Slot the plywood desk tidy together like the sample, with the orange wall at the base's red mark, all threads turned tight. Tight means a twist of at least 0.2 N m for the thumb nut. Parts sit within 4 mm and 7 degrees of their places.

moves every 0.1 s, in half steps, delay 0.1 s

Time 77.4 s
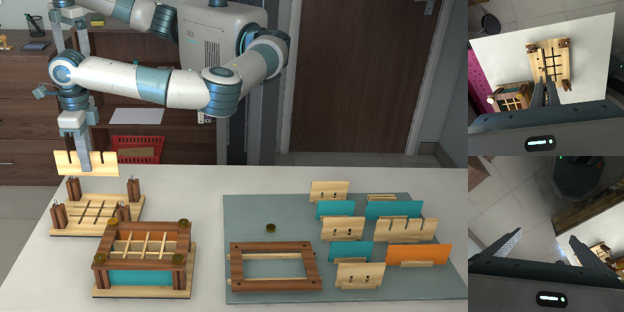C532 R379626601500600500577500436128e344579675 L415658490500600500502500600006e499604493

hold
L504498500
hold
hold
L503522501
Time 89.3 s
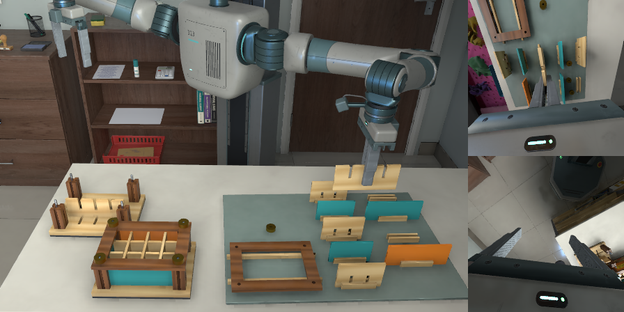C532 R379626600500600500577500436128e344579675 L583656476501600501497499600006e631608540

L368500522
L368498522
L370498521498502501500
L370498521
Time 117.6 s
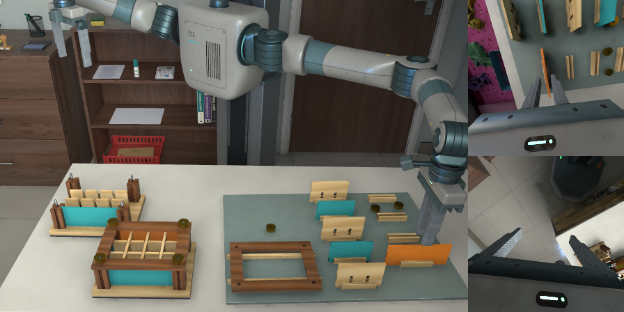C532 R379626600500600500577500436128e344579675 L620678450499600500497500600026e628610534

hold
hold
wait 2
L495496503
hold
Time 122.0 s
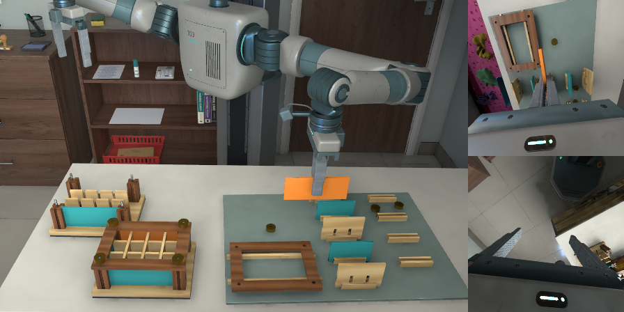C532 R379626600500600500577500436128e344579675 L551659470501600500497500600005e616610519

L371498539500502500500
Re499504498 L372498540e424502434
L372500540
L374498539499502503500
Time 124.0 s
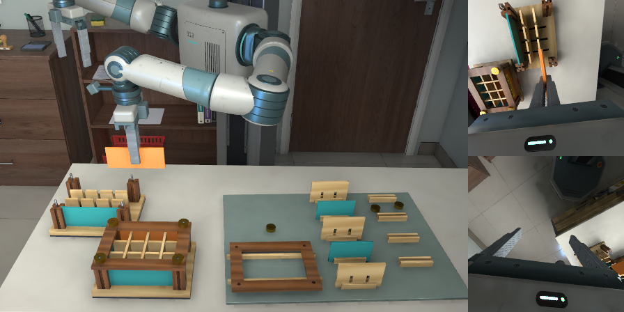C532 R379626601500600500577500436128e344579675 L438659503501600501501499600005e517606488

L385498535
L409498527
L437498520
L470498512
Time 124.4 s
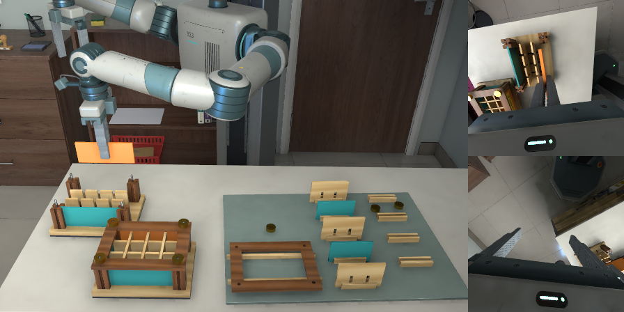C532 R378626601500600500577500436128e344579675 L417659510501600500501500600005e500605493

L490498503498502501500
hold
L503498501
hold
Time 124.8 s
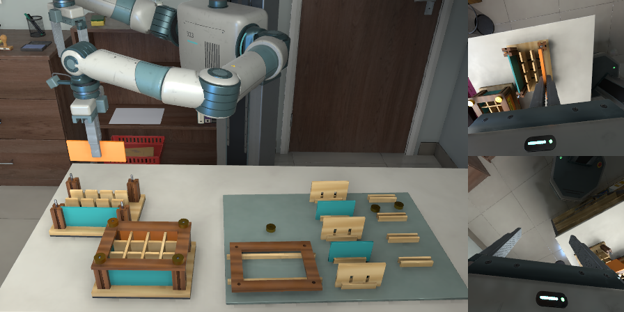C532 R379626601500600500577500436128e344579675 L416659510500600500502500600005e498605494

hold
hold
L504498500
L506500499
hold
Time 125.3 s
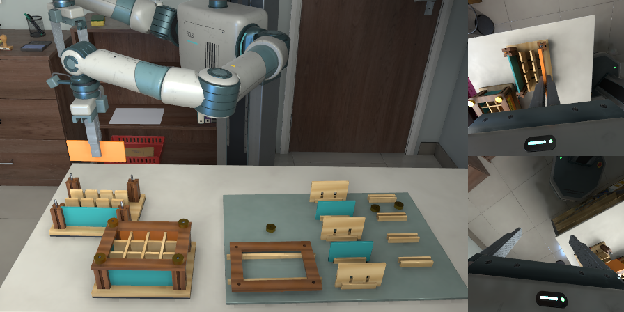C532 R379626601500600500577500436128e344579675 L416659510501600500502500600005e498605494

hold
L504498500
hold
hold
L503518501
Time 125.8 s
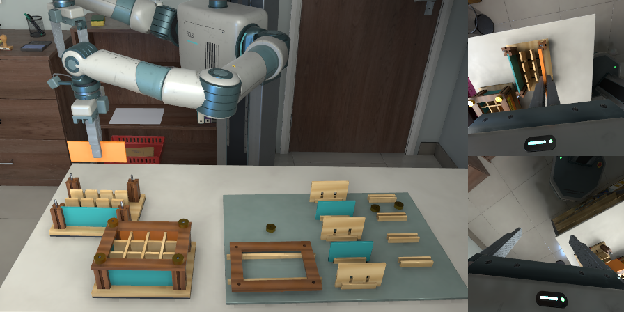C532 R379626601500600500577500436128e344579675 L416660510501600500502500600005e499605494

L503540501
L503560501
L503566501
L503560501501500502500
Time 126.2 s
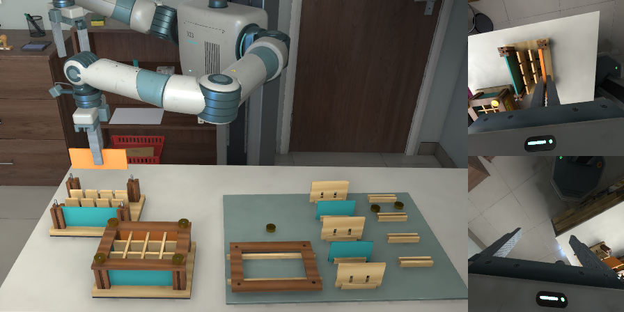C532 R379626601500600500577500436128e344579675 L416669510501600500502500600005e499610493

L503546501
L503530501
L503516501
L503510501
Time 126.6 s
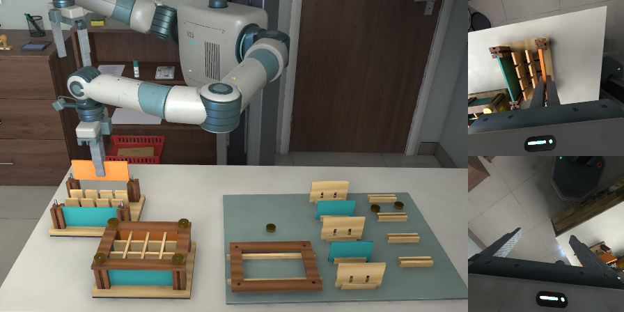C532 R379626601500600500577500436128e344579675 L416676510500600500502500600005e500614493

L503508501
hold
L503502501
hold
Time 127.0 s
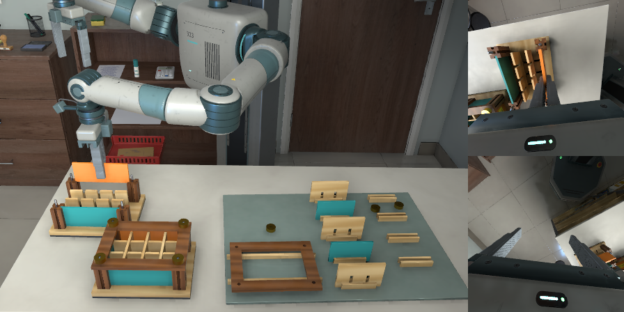C532 R379626601500600500577500436128e344579675 L416677510500600500502500600005e500615493

hold
L503518501
L503538501
L503556501
L504562500
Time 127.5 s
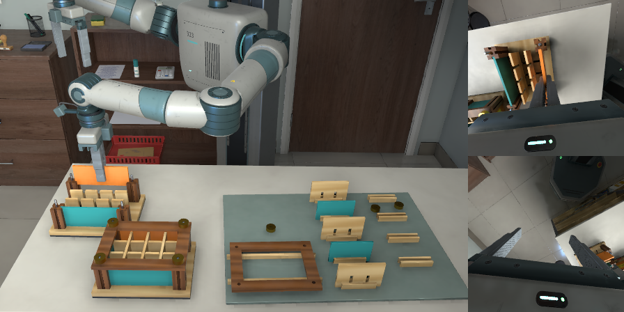C532 R379626601500600500577500436128e344579675 L416683510500600500502500600005e500618493

L505556501
L505546501
L505532501
L505522501
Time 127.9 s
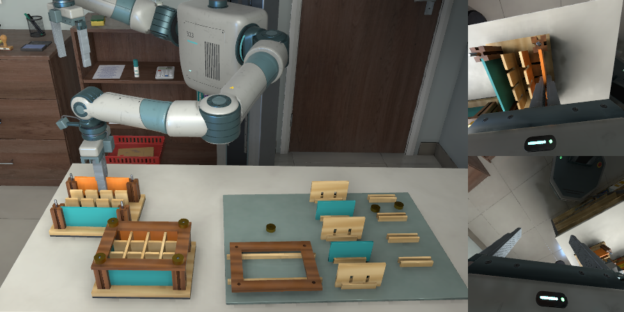C532 R379626601500600500577500436128e344579675 L416690510500600500502500600005e500622493

L503512501
L503506501
hold
hold
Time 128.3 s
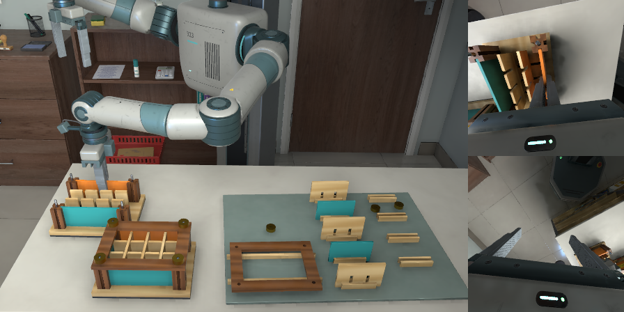C532 R379626601500600500577500436128e344579675 L416691510500600500502500600005e500623493

hold
L503500501500500500513
hold
hold
hold
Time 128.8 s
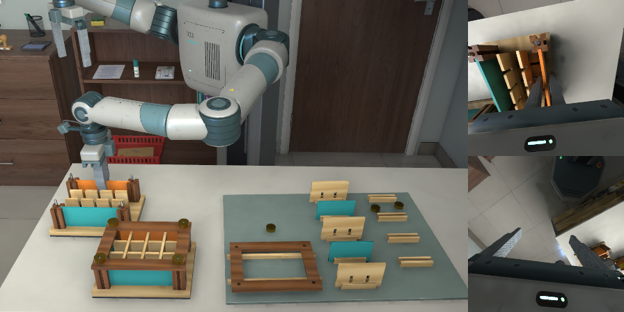C532 R379626601500600500577500436128e344579675 L416692510501600500502500600018e500624493

L503482501
L503458501
L507426500
L519400500e514438492
L548400499e536444485
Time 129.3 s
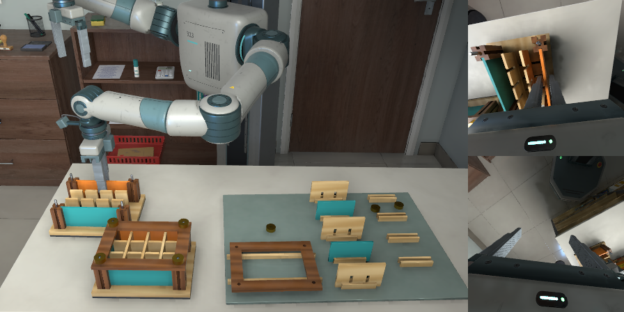C532 R379626601500600500577500436128e344579675 L417684510500600500502500600018e501617493

L584420496e572458475
L615454496e600482472
L631478493e619496472
L637492494502498499508e625500478
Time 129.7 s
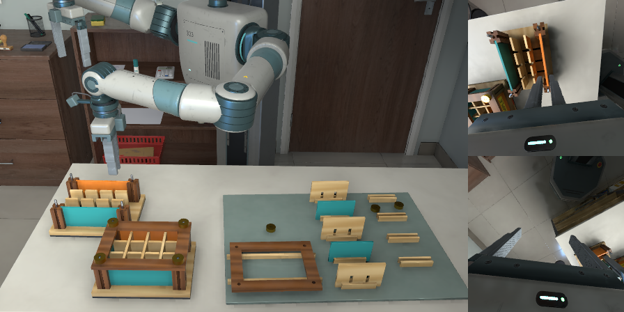C532 R379626601500600500577500436128e344579675 L434671509500600500502500600018e517612488

L638496496
L638498496
L638500496502498499500
L638500496
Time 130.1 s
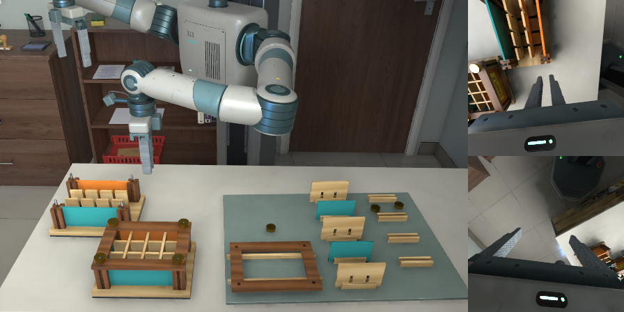C532 R379626601500600500577500436128e344579675 L455670508500600500501500600018e540612486

L638500496
L635500495
L635500495501498497500
L635500495
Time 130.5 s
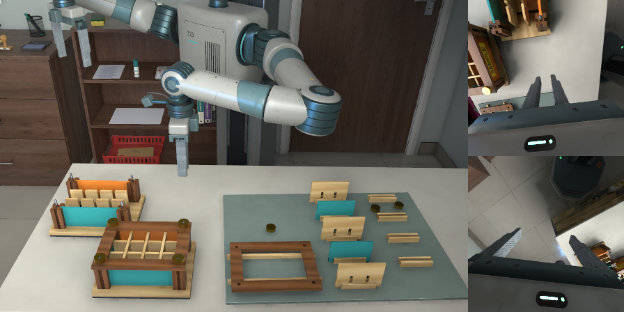C532 R379626600500600500577500436128e344579675 L479670507499600500500500600026e565613489

L636500497
L636498497500498500500
L636498497
L635498495500498500500
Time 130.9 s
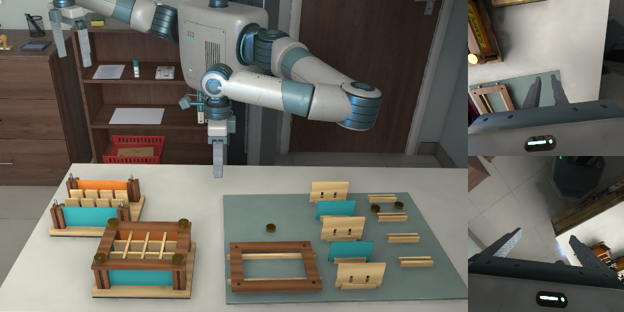C532 R379626600500600500577500436128e344579675 L507670505499600500499500600026e591613500

L635500495
L634500498501498497500
L635500502501498497500
L635502507
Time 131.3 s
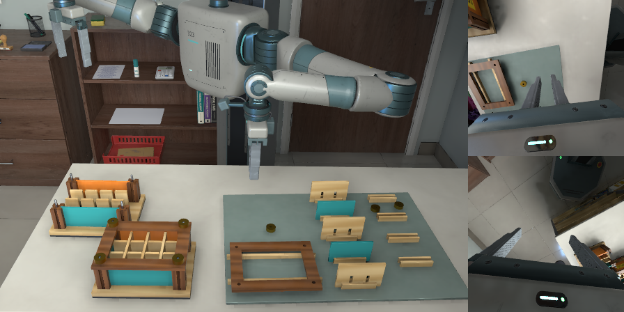C532 R379626600500600500577500436128e344579675 L530671504499600500498500600026e614611518

L634506512500498500500e601494623
L634508517e592496631
L633510522500498500500e583500637
L631512526e568498634
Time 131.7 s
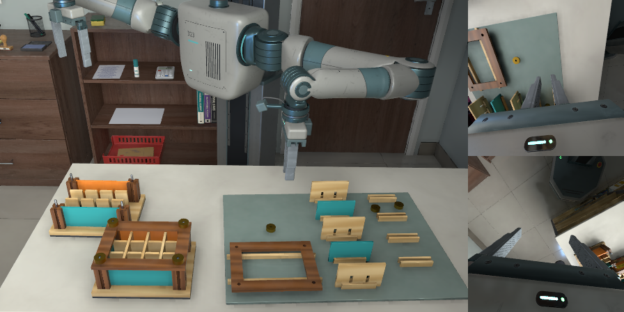C532 R379626600500600500577500436128e344579675 L554672506499600501497499600026e632610542

L626514531499498498500e560498637
L609514529
L583510524
L551506518
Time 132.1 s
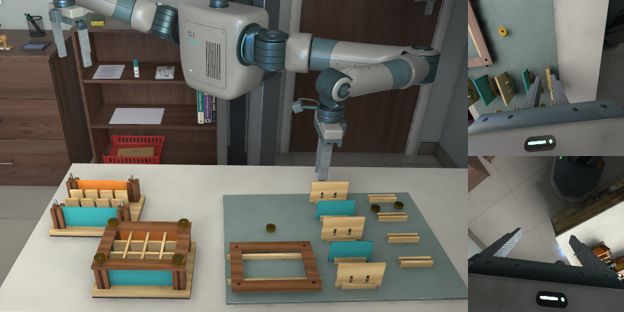C532 R379626601500600500577500436128e344579674 L574675511499600500496500600026e641610564

L524502509
hold
hold
hold
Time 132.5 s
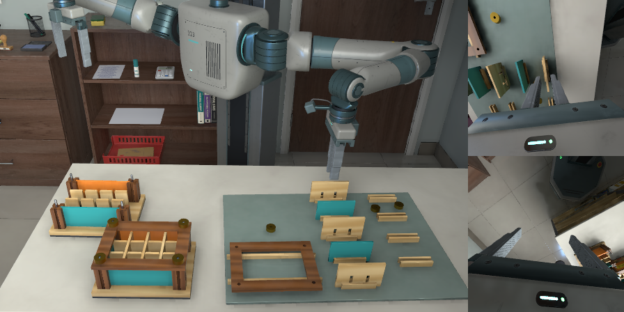C532 R379626600500600500577500436128e344579674 L577675512500600500496500600026e642609567

hold
hold
L499498503
L498498504
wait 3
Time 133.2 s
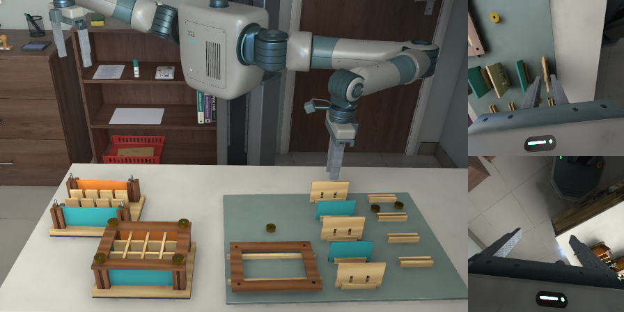C532 R379626600500600500577500436128e344579674 L577675512500600500496500600026e642609567

L499522503
L498546501
L501566502e498506492
L501572502e497508490
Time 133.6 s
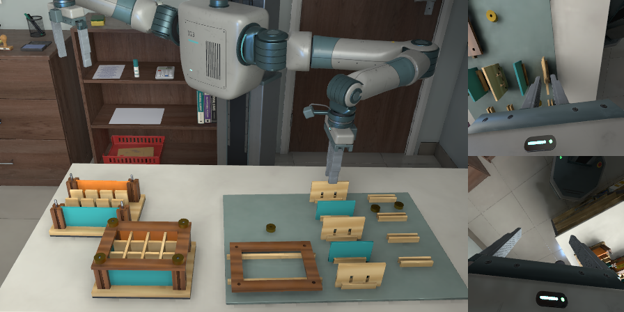C532 R379626600500600500577500436128e344579674 L577684512500600500496500600026e642609566

L501570502500502500500e498510489
L499560503
L498536501
L501516502
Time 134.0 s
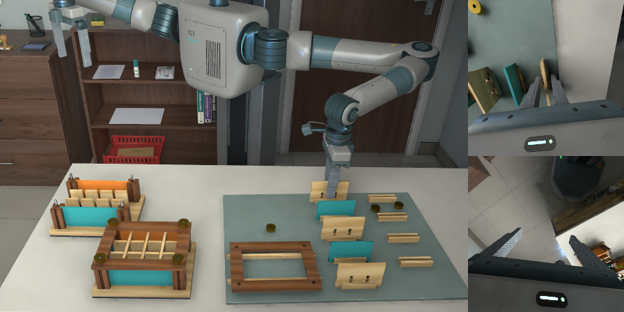C532 R379626600500600500577500436128e343579674 L577694512500600501497499600026e642611565

hold
L501498502499500498474
hold
hold
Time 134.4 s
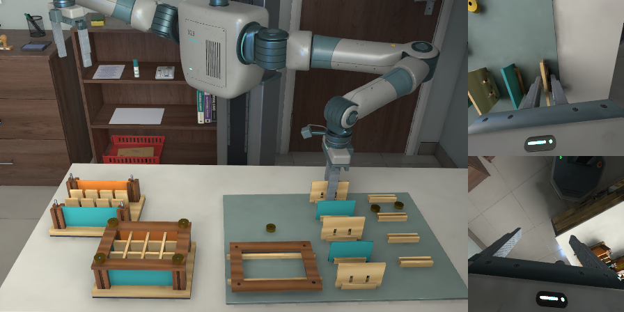C532 R379626600500600500577500436128e343579674 L577694512501600501497499600005e642611564

hold
hold
hold
L499472503
L501442502
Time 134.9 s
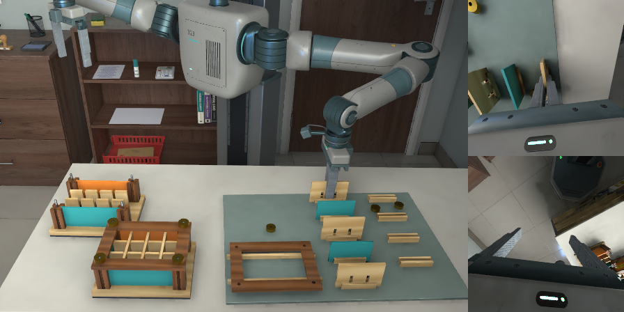C532 R379626600500600500577500436128e343579674 L577691512501600500497500600005e642610564

Re502500499 L501406502e503496512
L499382503e502496508
L499368503e500500500
L496366500e497496483
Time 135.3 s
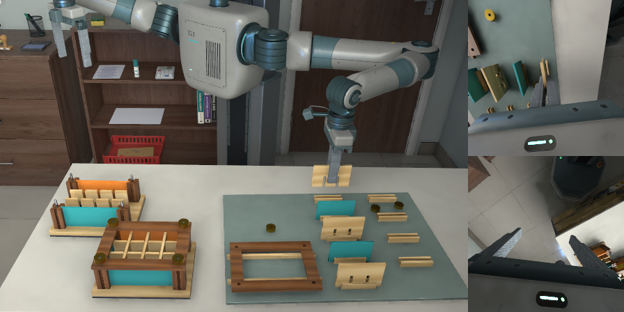C532 R379626600500600500577500436128e344579675 L577674512500600500497500600005e642610566

Re500502500 L474384495e485490453
L447406486502504499500e476472423
L424444479502514499500e467472403
L413474476501528502500e458490397
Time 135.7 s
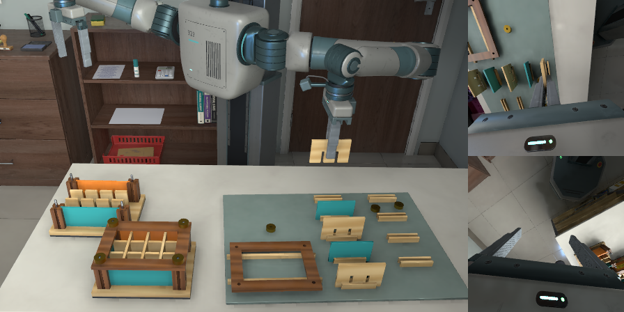C532 R379626600500600500577500436128e344579675 L570657510501600500500500600005e639606556

L404494477501536502500e453504393
L399498480499540503500
L388498482500538500500
L375498483500534500500
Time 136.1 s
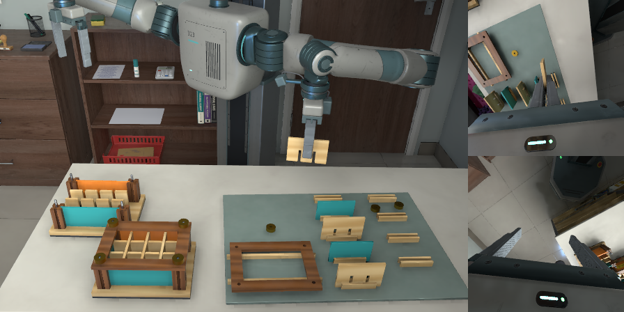C532 R379626600500600500577500436128e344579675 L549656505501600501525499597005e629607536

L367500485500528500500
L364500489498528501500
Re499502498 L365500491499528503500e381516385
L367498492499532503500e374514394
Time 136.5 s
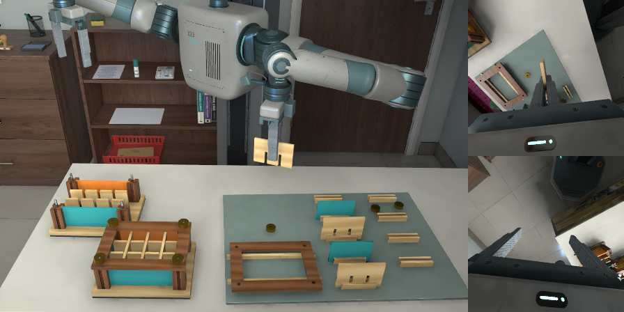C532 R379626600500600500577500436128e344579675 L525657503501600501542499591005e609611512

L367498492500534500500e370508401
L366498495498536501500
L365498493498538501500
L366500495499540503500e363506436
